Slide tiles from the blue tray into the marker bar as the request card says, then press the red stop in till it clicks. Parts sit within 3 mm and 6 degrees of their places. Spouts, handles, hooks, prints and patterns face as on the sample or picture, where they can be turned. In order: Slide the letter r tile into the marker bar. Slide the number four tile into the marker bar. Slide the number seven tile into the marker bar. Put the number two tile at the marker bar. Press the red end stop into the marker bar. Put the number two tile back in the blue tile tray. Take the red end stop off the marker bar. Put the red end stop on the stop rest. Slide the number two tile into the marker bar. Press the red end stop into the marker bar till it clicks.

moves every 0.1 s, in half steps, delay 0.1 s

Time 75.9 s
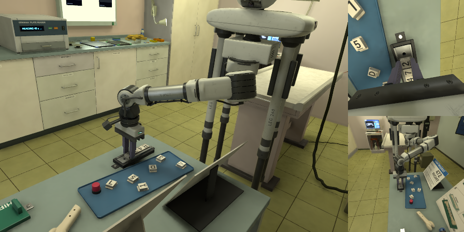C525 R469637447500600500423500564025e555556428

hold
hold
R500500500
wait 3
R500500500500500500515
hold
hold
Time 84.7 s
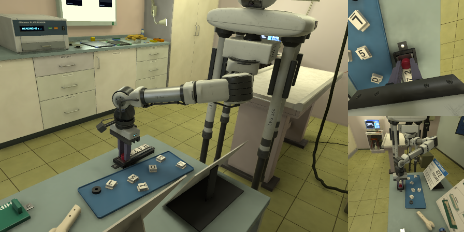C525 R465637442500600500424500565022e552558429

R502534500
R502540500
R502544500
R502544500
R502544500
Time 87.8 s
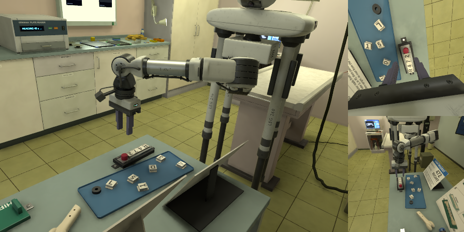C525 R465609442500600500424500564042e555546431

hold
hold
hold
hold
hold
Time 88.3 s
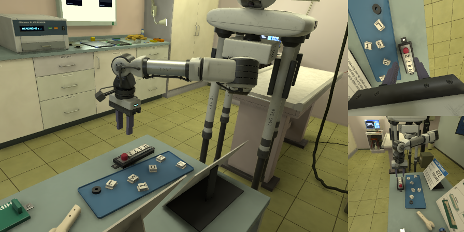C525 R465609442500600500424500564042e555546431

done
